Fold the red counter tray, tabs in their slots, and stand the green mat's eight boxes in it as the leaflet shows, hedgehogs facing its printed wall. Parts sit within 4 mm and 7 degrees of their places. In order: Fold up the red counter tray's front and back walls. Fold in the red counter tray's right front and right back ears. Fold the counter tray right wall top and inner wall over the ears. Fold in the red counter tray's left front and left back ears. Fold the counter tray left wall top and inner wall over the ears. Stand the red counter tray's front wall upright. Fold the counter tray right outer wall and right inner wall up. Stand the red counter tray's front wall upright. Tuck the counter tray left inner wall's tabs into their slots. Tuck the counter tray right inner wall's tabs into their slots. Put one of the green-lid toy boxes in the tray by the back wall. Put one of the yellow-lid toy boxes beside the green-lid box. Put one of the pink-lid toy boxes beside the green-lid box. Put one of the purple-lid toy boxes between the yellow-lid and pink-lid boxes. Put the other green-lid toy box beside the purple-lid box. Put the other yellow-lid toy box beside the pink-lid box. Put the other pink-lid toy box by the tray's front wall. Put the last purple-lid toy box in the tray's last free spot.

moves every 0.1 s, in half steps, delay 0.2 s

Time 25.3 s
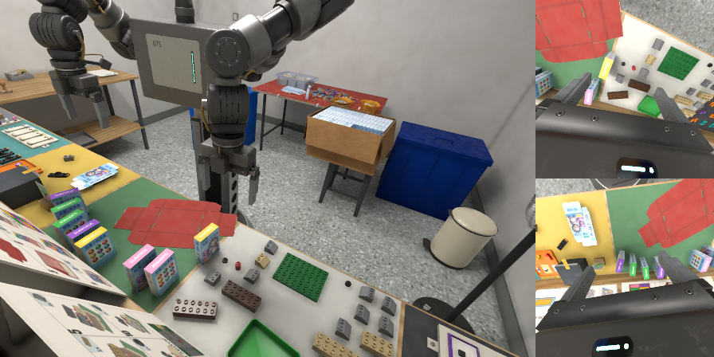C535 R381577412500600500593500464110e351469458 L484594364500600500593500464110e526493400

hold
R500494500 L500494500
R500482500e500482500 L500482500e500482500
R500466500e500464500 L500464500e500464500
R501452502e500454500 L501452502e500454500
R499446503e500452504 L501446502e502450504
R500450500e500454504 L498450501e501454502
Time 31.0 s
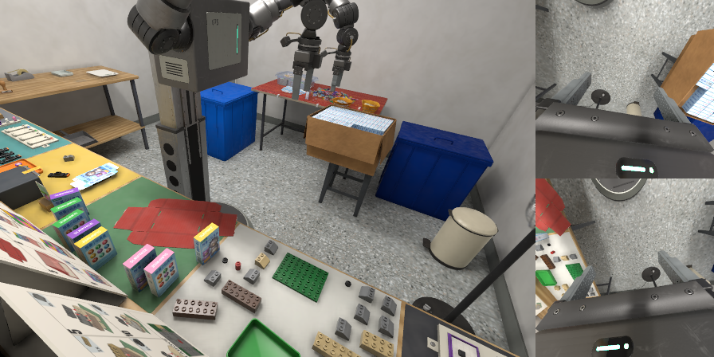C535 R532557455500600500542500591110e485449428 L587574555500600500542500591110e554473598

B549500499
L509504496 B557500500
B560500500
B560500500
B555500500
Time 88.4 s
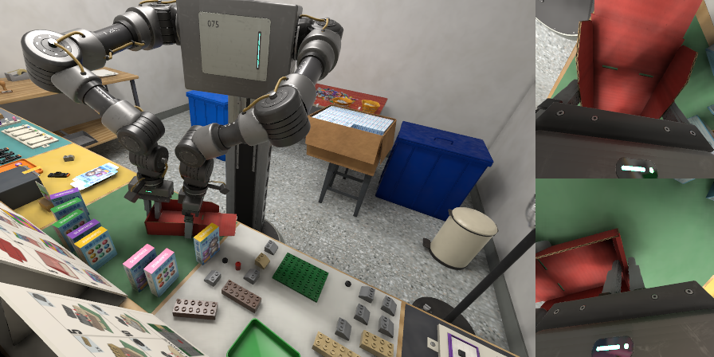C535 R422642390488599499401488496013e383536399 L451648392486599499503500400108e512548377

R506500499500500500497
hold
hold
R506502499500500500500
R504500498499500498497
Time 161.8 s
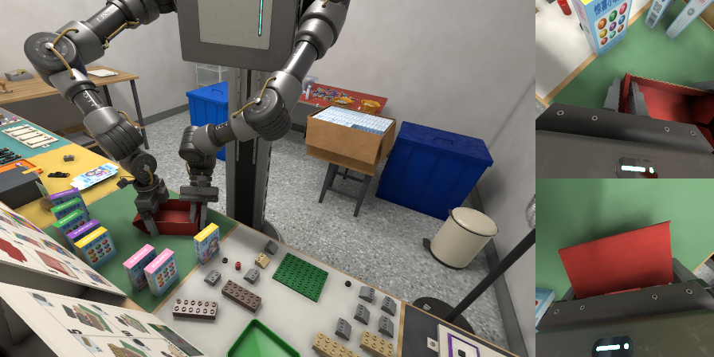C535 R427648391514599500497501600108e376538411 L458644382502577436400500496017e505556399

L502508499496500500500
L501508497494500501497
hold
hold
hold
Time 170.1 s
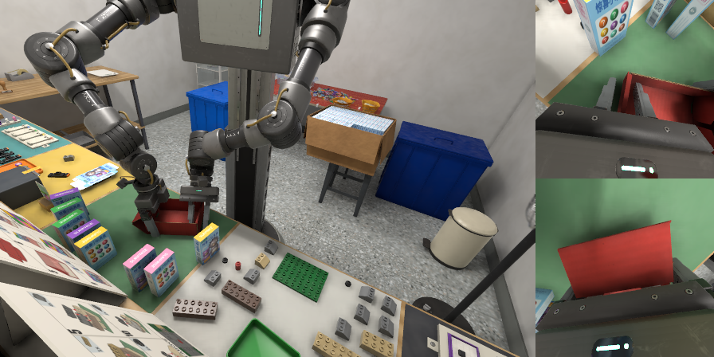C535 R427648391514599500497500600110e376538411 L458644382502577437400500496032e513562400

L500500500500500500497
hold
L500500500500500500497
hold
L500500500500500500497
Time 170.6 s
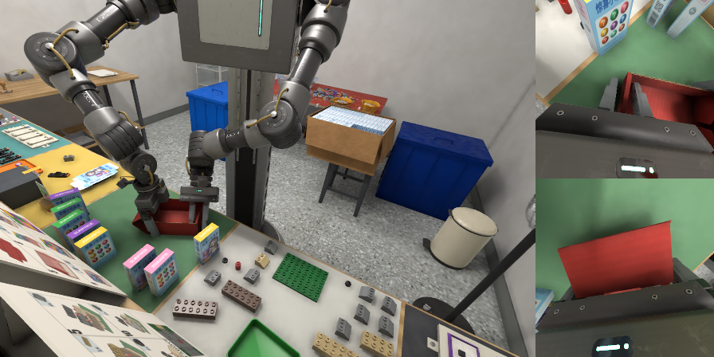C535 R427648391514599500497500600110e376538411 L458644382502577437400500496026e513562400

hold
L500500500500500500497
hold
L500500500500500500497
hold
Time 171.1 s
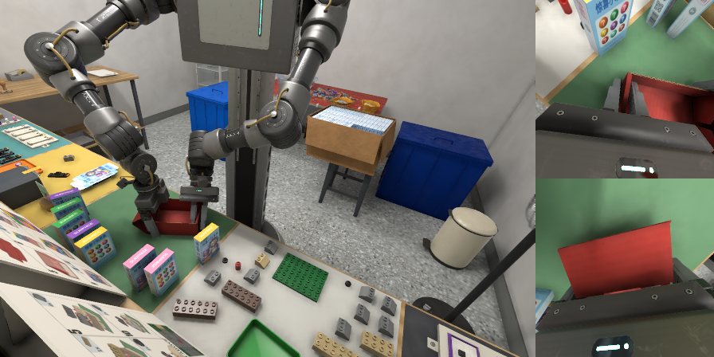C535 R427648391514599500497500600110e376538411 L458644382502577437400500496017e513562400

L500500500500500500497
hold
L500500500500500500497
hold
L500500500500500500497
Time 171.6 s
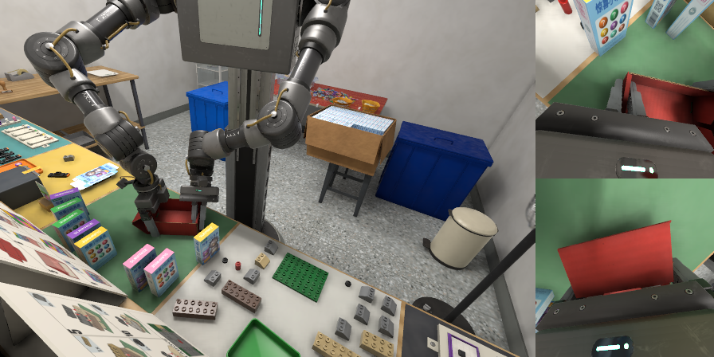C535 R427648391514599500497500600110e376538411 L458644382502577437400500496011e513562400

hold
hold
L502500499500500500507
hold
R500486500
R497458499
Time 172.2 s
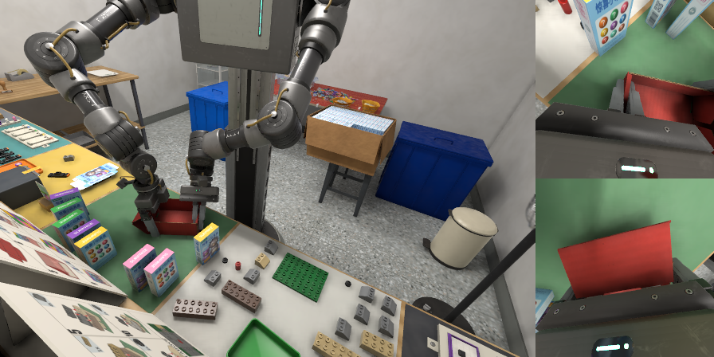C535 R427648391514599500497500600110e376538411 L458644382502577437400499496006e513562400

R496436500
R494428501500498500500 L500500500
R487426501501498497500
R478422500501498493500e454442504
R478438500501500493500
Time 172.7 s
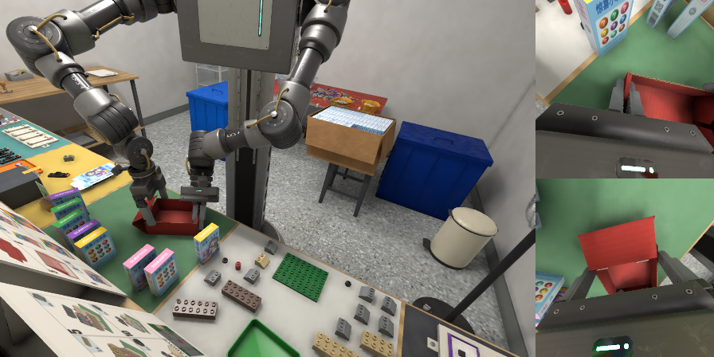C535 R426634392514599500496501600110e371531410 L458644382502577437400500496006e513562400

R487468501
hold
hold
hold
R500500500
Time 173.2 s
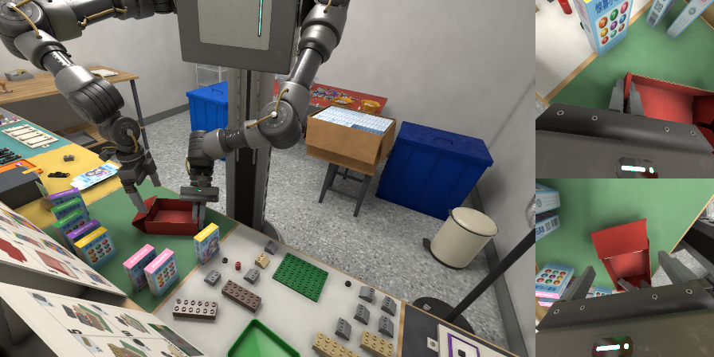C535 R423624392517598500496501600110e363522411 L458644382502577437400500496006e513563400

R498500501497494499460
R488498498491470493460
R480498498486442487460
R475498498481428482460
R475498498479426481460e462484527
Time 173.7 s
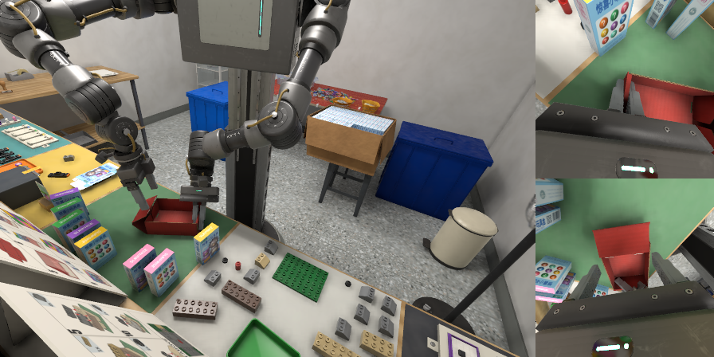C535 R421624391521598499481505598083e362522412 L458644382502577437400500496006e513563400

R476496499479428481467
R478498499477426482500
R480504498474430479500
R482510499469434474500
R485514500466434471500
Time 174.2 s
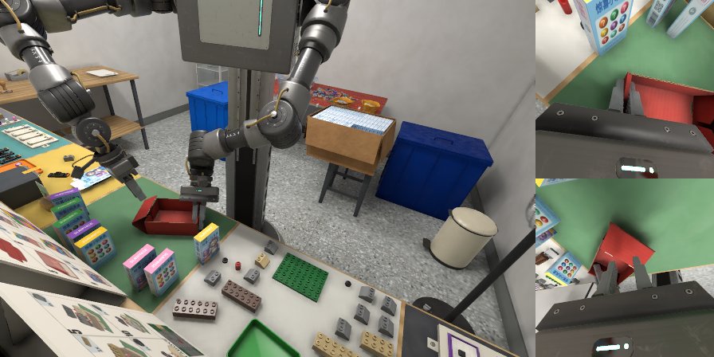C535 R415624391538593500427529562028e352518419 L458644382502577437400500496006e513562400

R485518500466436471500
R487528501468446470500e494538522
R489538500473458472500
R494542502484476483500
R502536499493490494500
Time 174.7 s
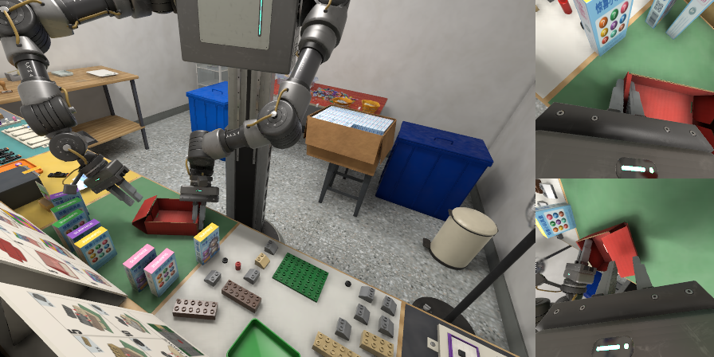C535 R411629391560580502420560506028e348523425 L458644382502577437400500496006e513562400

R512530502
R518522501
R522510500499502503500
R526500500500502504500
R527494502501500506500
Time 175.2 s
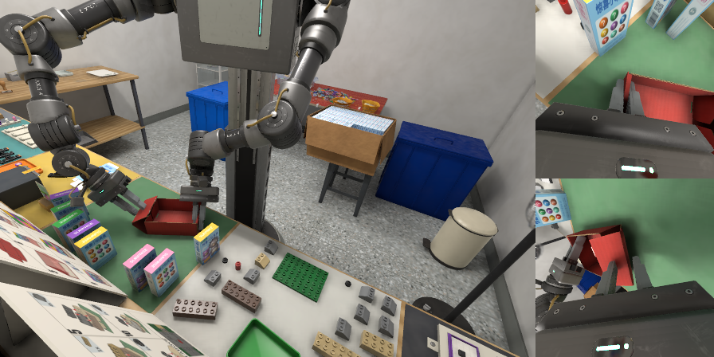C535 R413637391564577503423564496028e352532425 L458644382502577437400500496006e513562400

R527492502499500509500
R524492501499500509500
R522492501499500509500
R518494501499500509500
R515496500499500509500
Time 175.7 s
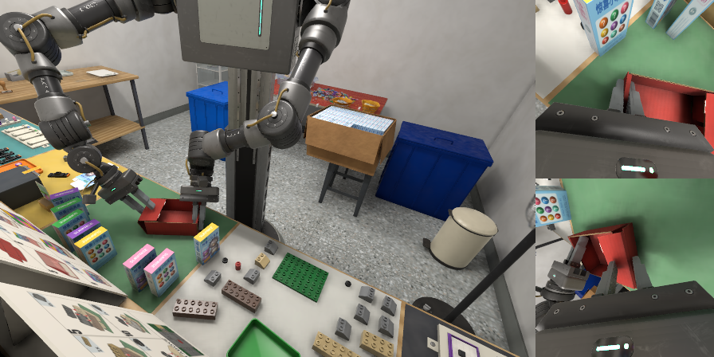C535 R420636391559581502419559496028e354531423 L458644382502577437400500496006e513562400

R509498501
R504500500
hold
hold
hold
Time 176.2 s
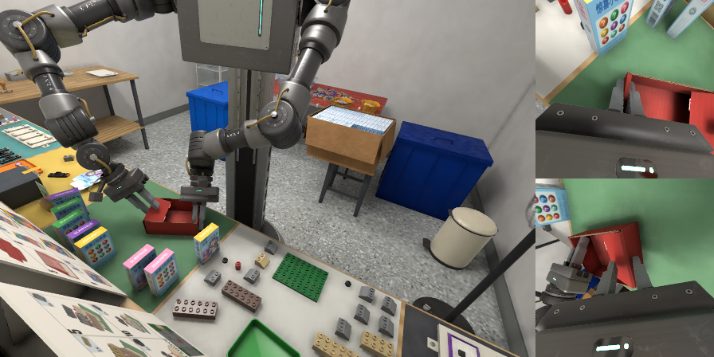C535 R422635391555584502416555496028e355529421 L458644382502577437400500496006e513562400

R500508500500500515492
R498514501499500529500
R500516500500500535500
R500518500500500535500
R502518499498500536500e544508470
R502516499498500536500e549514473
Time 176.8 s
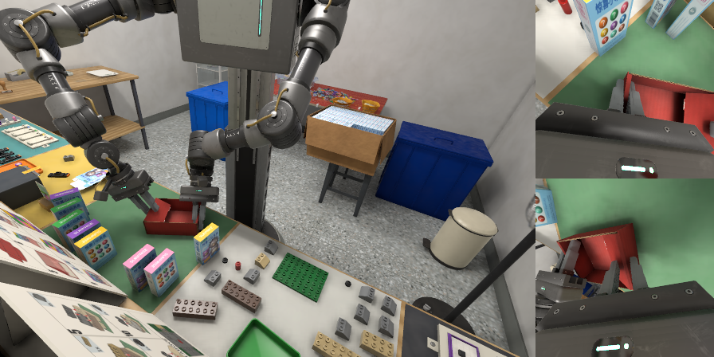C535 R422638391540591501409540496020e360528416 L458644382502577437400500496006e513562400

R501518502500500535500e559508466
R501518502499500533500e566508466
R502522499499500529500
R501522497497500523500
R499514494487500516500
